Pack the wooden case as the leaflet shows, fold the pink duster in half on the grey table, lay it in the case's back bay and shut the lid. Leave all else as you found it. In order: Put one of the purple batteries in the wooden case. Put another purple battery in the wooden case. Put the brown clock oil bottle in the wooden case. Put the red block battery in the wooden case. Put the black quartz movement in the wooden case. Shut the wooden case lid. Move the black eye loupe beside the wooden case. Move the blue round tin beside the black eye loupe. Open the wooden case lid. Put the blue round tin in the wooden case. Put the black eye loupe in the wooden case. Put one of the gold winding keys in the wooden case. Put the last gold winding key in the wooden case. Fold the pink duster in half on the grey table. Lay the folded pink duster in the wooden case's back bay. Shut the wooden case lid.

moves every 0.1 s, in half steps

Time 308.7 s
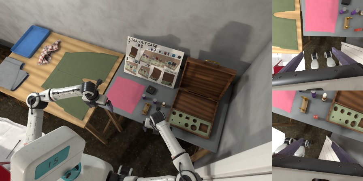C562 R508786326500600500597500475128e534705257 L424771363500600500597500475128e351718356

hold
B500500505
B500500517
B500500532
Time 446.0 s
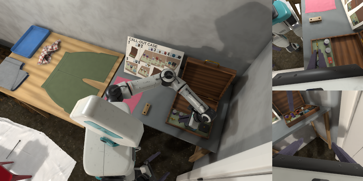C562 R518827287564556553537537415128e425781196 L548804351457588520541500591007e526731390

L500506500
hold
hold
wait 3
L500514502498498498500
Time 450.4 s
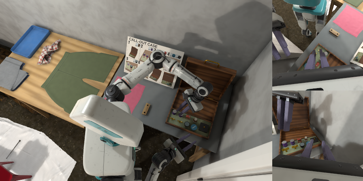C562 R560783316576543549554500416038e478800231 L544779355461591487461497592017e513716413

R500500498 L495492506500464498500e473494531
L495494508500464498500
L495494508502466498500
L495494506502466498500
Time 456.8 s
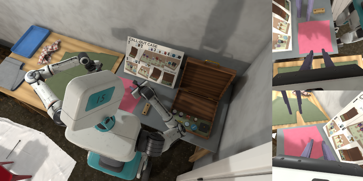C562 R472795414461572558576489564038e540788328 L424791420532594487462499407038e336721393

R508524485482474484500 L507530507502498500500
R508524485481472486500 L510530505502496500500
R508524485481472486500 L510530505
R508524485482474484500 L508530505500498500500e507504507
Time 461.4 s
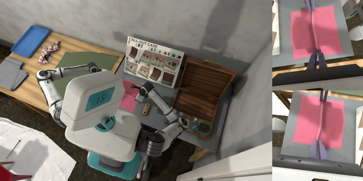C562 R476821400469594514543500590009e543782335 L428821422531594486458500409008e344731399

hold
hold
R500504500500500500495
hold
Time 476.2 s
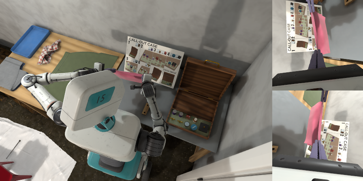C562 R491775420488567574522429567002e515795335 L441775436554566552478571433002e331724388

B498500487
B497500476
R502500498 L502500498 B495500464
B494500452
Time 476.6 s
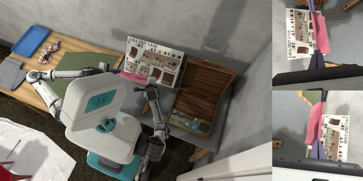C562 R500775414495567574528429565002e516795328 L452775434558566547473571435002e337724394

R502500498 L502500500 B493500443
B492501436
B491501430
B491501426
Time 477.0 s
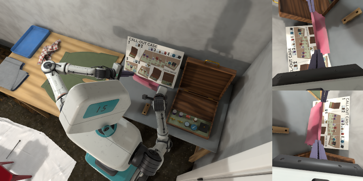C562 R519775396510566574541429558002e518795310 L477775426566566535460571442002e355724410

R502500498 B491501424
B491500425
L500500500 B491500427
B492501432
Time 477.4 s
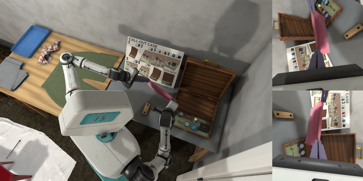C562 R535775375524566571551429549002e516795288 L499775413572566521449571451002e380724423

B492501438
R500500502 L498500502 B493500446
B495500456
L498500502 B496500467
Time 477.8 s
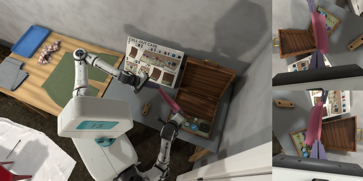C562 R545775354537566565559429539002e511795273 L516775398575566508441571461002e399724429

R500500502 B497500479
B499500491
R500500502 L498500502
hold
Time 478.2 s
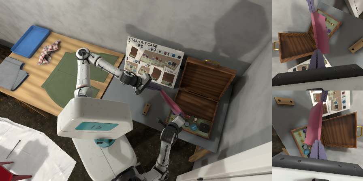C562 R546775351538566564560429537002e509795270 L518775395575566506440571463002e404724430

hold
hold
hold
hold
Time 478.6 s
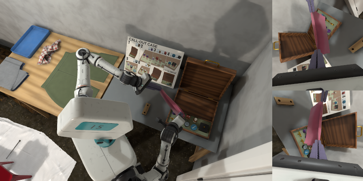C562 R546775351538566564560429537002e509795270 L518775396575566505440571462002e403724430

R500500500 L500500500
hold
hold
R529500511496496498500 L518500500500492502500
R560500522491492493500 L538500500498482502500
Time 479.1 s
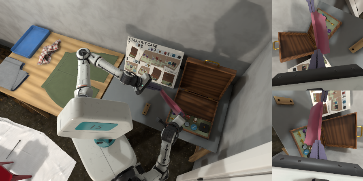C562 R548775352538567564559429539002e511794271 L520775396574566507441571461002e406724430

R585504529487490491500 L557502498498474504500
R597502534485490488500 L563502497498470504500
R602500539485488486500e552452522 L567500497498470502500
R604500539485488486500e548450523 L566500499498470502500
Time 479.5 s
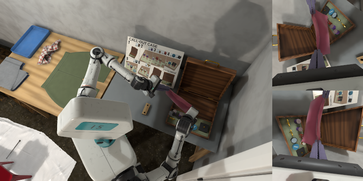C562 R565776359538571559552430550002e523784274 L531776395570568519448568449002e428722429

R602502539485488486500e548446521 L565502497498470504500
R603502537483488486500e546440523 L565502497498468504500
R602502539485488486500e539436528 L565502497496470502500
R598504543487488487500 L560506502496472502500
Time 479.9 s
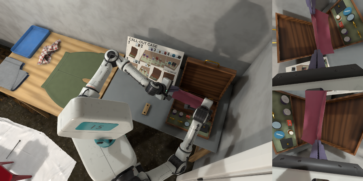C562 R591777369540575553539434564002e533771280 L548776395561571535461565435002e450722421

R582516545489492489500 L553518516498478502500
R565528549493494491500 L543528531500484500500
R545538549 L532538542500492500500e511516493
R530544543498500496500 L521544545e498514502
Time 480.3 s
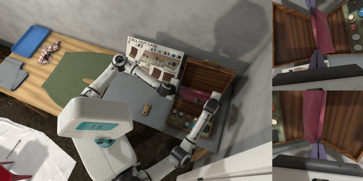C562 R605782379540576551532436570002e536759289 L558782400556572541469564430002e459725415

R519550530496502498500 L512548536498500502500
R509554513492500499500 L502554518494500503500
R497556488490500503500 L491556491489500505500
R488556464485502504500 L481556470487500507500
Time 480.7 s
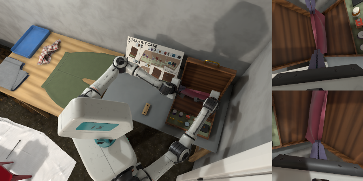C562 R606794382539579548533440573002e534757293 L559793403554575538468560427002e459730415

R485558454483502506500 L478556459485500508500
R483558454481500506500 L476558457483500508500
R481558454479500508500 L476558457479500510500
R481556452477500510500 L474556457477502510500
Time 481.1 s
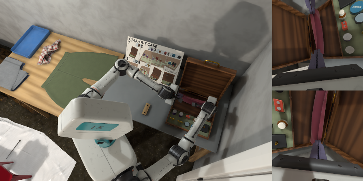C562 R602806373535586537536451580002e534762290 L555805394550582528465548420002e459736414

R481556452477500510500 L474554457479502510500e496516500
R483552454479500508500 L478550459481500510500e496518498
R486538462485502504500 L481538468487500507500e500518496
R489528471 L484526476
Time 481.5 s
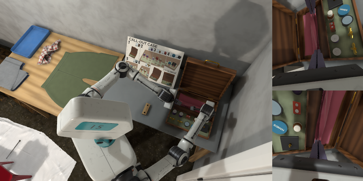C562 R598816364530592525538465585002e533764288 L551815385545588516462535414002e459740414

R496514483 L489514489
hold
L496502502
R500504496498500500500
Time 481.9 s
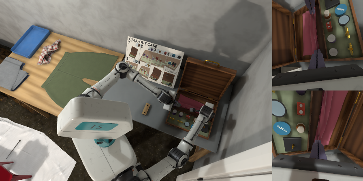C562 R598817363529592524538465586002e533766287 L551817383545588516462535414002e459741413

R500504496498500500522 L496500502500500502522
hold
hold
hold
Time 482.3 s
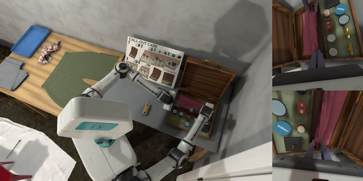C562 R598817362529593524538466586023e533766287 L550817383544588516462535414002e460741413

hold
hold
hold
hold
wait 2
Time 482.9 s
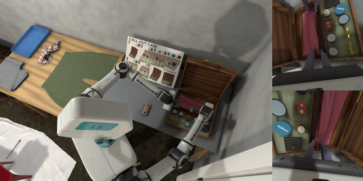C562 R598818362530593524538466586024e533766287 L550817383544588516462534414024e459741413

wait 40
R500496500 L500498500
R500478500 L500480500
R500460500 L500460500
R500452500 L500450500
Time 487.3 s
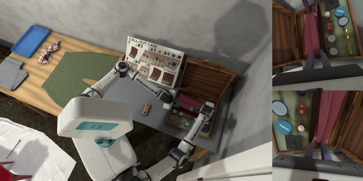C562 R598813362530593524538466586024e534764287 L550812383545588516462535414024e459739414

R500456500 L498458500
R500474500 L500474500
hold
hold
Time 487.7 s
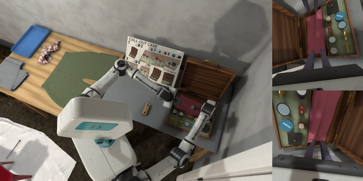C562 R598807362530593524538466586024e535763287 L550806383544588516462534414024e459736415

hold
hold
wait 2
R507504511508500497484
R512508521519500492500
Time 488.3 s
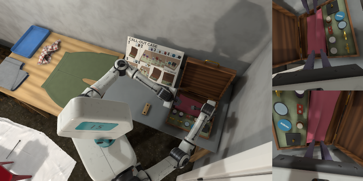C562 R599808364531591528538462584022e535763287 L550807383544588516462534414024e459736415

R517518530525500489500
R518524534526500487500
R513536526519500492500
R509546513511500495500
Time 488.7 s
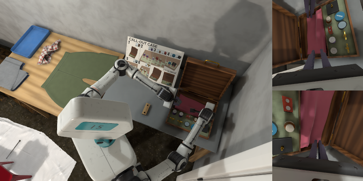C562 R602814369537583541535446577007e532770283 L550807383544588516462534414024e459736415

R505540509
R503524508
R504512515
R508512521
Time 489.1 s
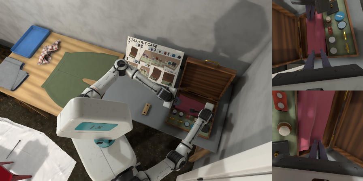C562 R603817372538582543534445576006e531770284 L550806383544588516462535414024e459736415

R511512525498500502500
R512510523
R508500519
R505488511
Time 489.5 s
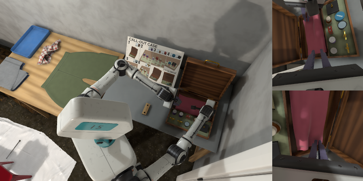C562 R605817377538583542534446577007e532763291 L550807383544588516462535414024e459736415

R498468498496500502500
R492450483492500503500
R489448475489500505500
R489458475489500505500
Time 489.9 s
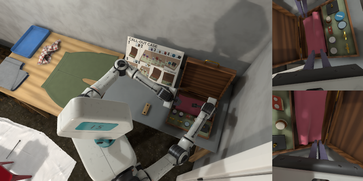C562 R604807373536586537535451580007e533761290 L550806383544588516462534414024e459736415

R494476483494500503500
hold
hold
hold
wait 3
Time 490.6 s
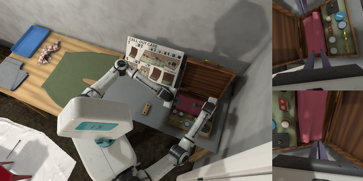C562 R603805372535587535536453581007e534760290 L550807383544588516462534414024e459736415

R486496482505498492517 L500476500500500500497
R470494463507496487500 L500450500
R458496445510496483500e475594415 L500430500e498462504
R452494439514494479500e464592404 L500422500e500456502
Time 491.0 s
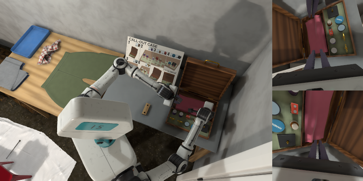C562 R597804365541581541530446579019e532774278 L550797383545588516462535414021e458731415

R447496432515494475500 L500416500e500456500
R444494426515494473500 L500408500e498452500
R438494423517492474500 L504402502
R436496419519494476500 L509398507500502498500
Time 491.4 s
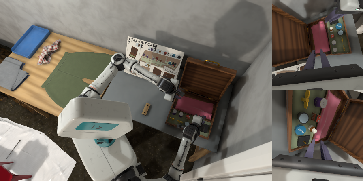C562 R585803349553566552514432572024e521791252 L550777384545588516462534414021e458721415

R436498419518496478500 L515400512503504494500
R434502421518498482500e413518374 L522404520503504492500
R436506421520498486500e402506379 L531408527503504488500
R436510419519500488500 L540414536506506485500
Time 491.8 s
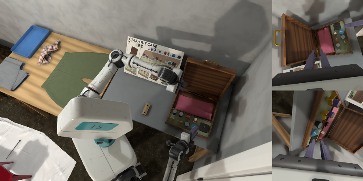C562 R571803331560550562502421561024e503796225 L555755388550585516462538416021e457713414

R436512419519502488500 L550422544506508483500
R438510421519502488500 L561430553506510479500
R443510428519500490500 L568444560509510475500
R454508441515500492500 L572456564509510473500e500506502
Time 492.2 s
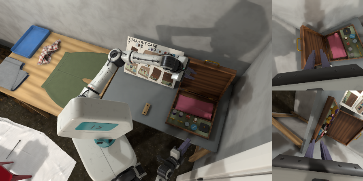C562 R559805316564537567497414550024e478789203 L566741397562577515462546420021e458711414

R470506459509502495500 L576466564509512471500e502512502
R486504480504502496500 L577476567511512471500e506522501
L570486562509510473500e510526499
L557492550507508477500
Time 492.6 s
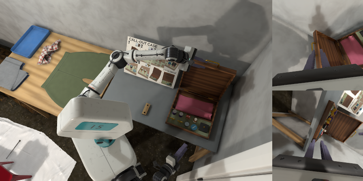C562 R553806309566530569494411545024e468785199 L584734413578561514466560428021e459714413

L539494534506506483500
L516498516
L504500502
hold
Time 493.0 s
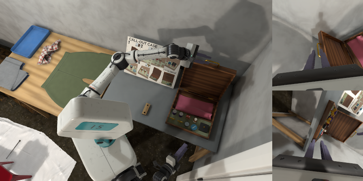C562 R553806309566530569494411545024e468786199 L589733417583554513469564430021e460717413

hold
hold
hold
hold
L518514504
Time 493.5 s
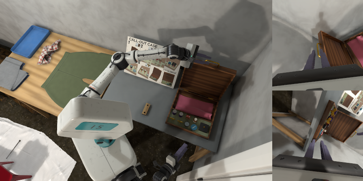C562 R553806309566530569494411545024e468786199 L589734418583554513469564430021e460717413

L538526506
L546530505
L540524506
L522514504
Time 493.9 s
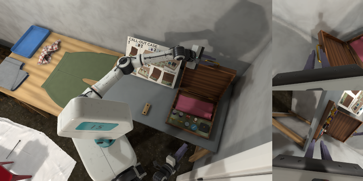C562 R553806309566530569494411545024e468786199 L597739419583554513469564430021e468720407

hold
hold
hold
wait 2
L500498502
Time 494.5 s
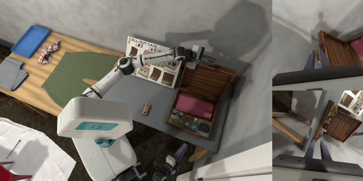C562 R553806309566530569494411545024e468786199 L598740419583554513469564430021e469720406

hold
L502498500
hold
hold
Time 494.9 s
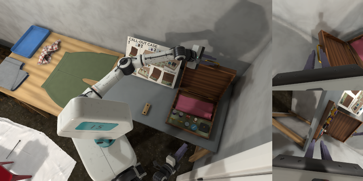C562 R553806309566530569494411545024e468786199 L598739419583554513469564430021e469720406

hold
L500500500500500500494
hold
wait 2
L500500500500500500495
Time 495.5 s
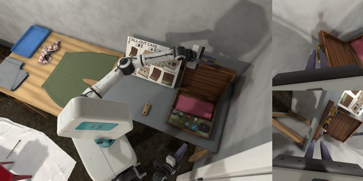C562 R553806309566530569494411545024e468786199 L598740419583554513469564430011e469720406

hold
L500498502500500500497
hold
L500496504500498498497
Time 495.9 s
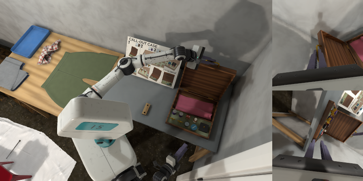C562 R553806309566530569494411545024e468786199 L598740419583555512468564430008e469720406

L500496504500498498500
L493494489498498500500
L482488462494498501500
L469486434490498503500
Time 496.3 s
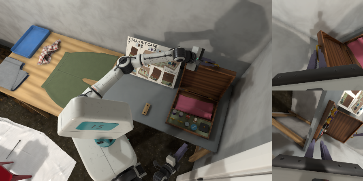C562 R553806309566530569494411545024e468786199 L595739413582556511467562429008e468719407

L461488415487498505500e480484518
L458496407485498506500e482484514
L458502405485498506500e489490509
L458510407485498506500e491496507
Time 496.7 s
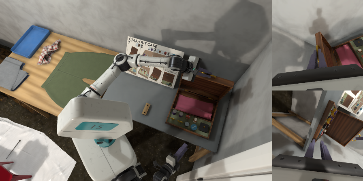C562 R553806309566530569494411545024e468785199 L586738393579561507465554423008e464716410

L458518407485498506500e493502505
L458528407483500508500e502504500
L459536409483500508500e504508498
L461544411485498508500e506514497
